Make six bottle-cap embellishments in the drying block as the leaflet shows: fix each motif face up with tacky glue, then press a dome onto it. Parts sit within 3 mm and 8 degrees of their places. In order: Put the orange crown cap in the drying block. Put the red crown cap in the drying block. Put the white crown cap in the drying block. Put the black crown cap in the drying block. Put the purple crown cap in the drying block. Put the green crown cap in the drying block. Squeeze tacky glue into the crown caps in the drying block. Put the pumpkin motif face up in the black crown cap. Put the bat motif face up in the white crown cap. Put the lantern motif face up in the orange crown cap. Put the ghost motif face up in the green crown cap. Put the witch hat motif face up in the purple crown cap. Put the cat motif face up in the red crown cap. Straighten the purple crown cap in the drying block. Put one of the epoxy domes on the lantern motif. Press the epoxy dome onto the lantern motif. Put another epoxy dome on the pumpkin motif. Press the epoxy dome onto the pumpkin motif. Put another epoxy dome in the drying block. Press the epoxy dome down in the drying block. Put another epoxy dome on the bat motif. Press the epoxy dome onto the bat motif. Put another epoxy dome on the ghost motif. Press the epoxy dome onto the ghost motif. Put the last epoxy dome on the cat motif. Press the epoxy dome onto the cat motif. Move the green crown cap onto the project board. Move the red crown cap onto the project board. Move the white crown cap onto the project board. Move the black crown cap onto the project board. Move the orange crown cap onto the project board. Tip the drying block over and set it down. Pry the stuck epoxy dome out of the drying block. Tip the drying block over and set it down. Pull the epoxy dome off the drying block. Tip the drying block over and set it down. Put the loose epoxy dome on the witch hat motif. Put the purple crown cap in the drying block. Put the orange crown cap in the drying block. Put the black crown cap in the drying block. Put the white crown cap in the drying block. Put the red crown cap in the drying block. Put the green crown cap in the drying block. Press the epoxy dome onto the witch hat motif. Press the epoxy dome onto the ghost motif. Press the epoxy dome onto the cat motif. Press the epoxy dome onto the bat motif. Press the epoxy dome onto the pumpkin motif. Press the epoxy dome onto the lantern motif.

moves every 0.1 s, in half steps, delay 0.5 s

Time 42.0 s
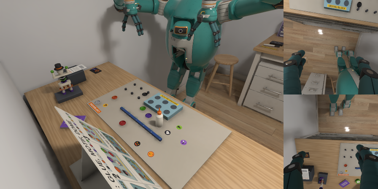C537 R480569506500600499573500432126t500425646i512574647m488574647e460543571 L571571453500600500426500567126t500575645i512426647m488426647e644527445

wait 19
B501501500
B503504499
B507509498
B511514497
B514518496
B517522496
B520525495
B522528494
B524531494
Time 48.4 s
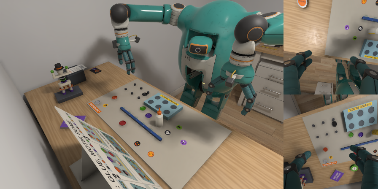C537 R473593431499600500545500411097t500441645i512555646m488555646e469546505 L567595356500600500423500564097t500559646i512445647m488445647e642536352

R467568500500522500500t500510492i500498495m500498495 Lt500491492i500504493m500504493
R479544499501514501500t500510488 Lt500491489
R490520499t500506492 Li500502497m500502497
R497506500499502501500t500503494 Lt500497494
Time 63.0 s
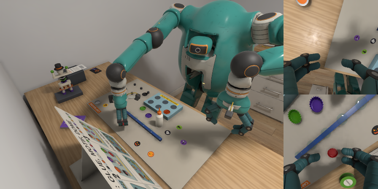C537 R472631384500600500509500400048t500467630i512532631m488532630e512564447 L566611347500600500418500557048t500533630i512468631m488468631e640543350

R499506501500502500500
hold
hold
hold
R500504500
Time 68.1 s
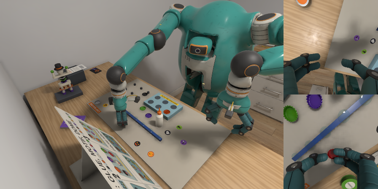C537 R471634384499600500508500400012t500485629i512514630m488514631e514566445 L565611347500600500418500557048t500533630i512468631m488468631e640543350

R501492496
R500488497e476494511
R501484496500500497500e467492518
R500482500e457492523
R501480501e454490528
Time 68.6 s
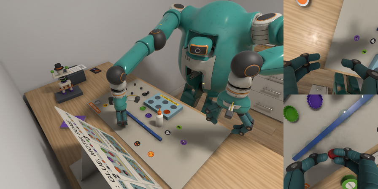C537 R472634384499600500509500400012t500485629i512514630m488514631e513566446 L566611347500600500418500557048t500533630i512468631m488468631e640543350

R503474506499500499500e453486533
R505476513
R508476515
R508480518
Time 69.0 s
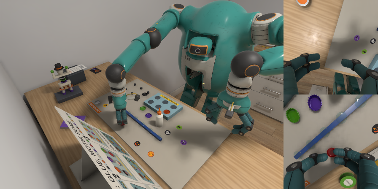C537 R472631383500600500508500400012t500485629i512514630m488514631e506565449 L566611347500600500418500557048t500533630i512468631m488468631e640543350

R508480518500500500500
R508484518501500501500
R505488515
R502492510
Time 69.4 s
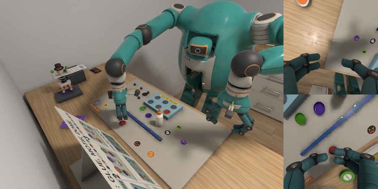C537 R473626385501600499508499400012t500485629i512514630m488514631e498562455 L565611347500600500418500557048t500533630i512468631m488468631e640543350

R502496504
hold
hold
hold
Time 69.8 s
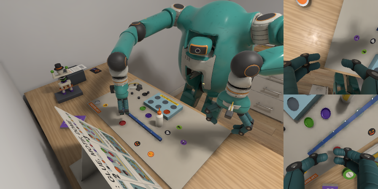C537 R474622389500600500508500400012t500485629i512514630m488514631e490560462 L565611347500600500418500557048t500533630i512468631m488468631e640543350

R500496500 L500496500
Re486500503 Le500500497
R500496500e473504505 L500496500e501506493
R500500500e465512505 Le501514490
R497490497499500501500e461512507 Le504516490
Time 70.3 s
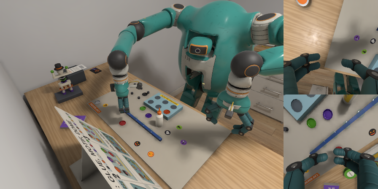C537 R474622390500600500508500400012t500485629i512514630m488514631e489560463 L565611347500600500418500557048t500533630i512468631m488468631e640543350

Re461518504 Le504522490
Re462522503 Le503528491
R500494500e466524501 Le503530491
R500496500e472526498 Le501532493
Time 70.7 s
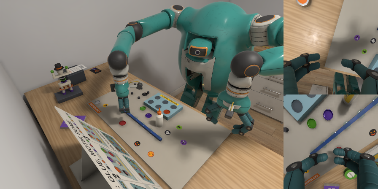C537 R475622390500600500508500400012t500485629i512514630m488514631e484561464 L565611347500600500418500557048t500533630i512468631m488468631e640544349

Re477526498 L500498500e498534493
R500498500e481526496 Le497534494
R499500499e484524496 L499500499e497534494
R500502500e487524493 L499502499e494534495
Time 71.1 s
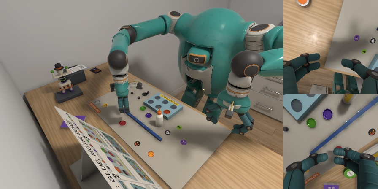C537 R474622390500600500508500400012t500485629i512514630m488514631e476566465 L566610347500600500418500557048t500533630i512468631m488468631e641550347

Re491522495 L500502500499498499500e496530496
R500500500e494516495 Le496524496
Re496510496 Le497516497
R499506501 L500504497
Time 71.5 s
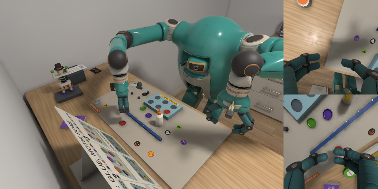C537 R474622390500600499508499400012t500485629i512514630m488514631e472572464 L565610347499600500418500557048t500533630i512468631m488468631e640558346

R500502500 L500502497
L500502500
hold
hold
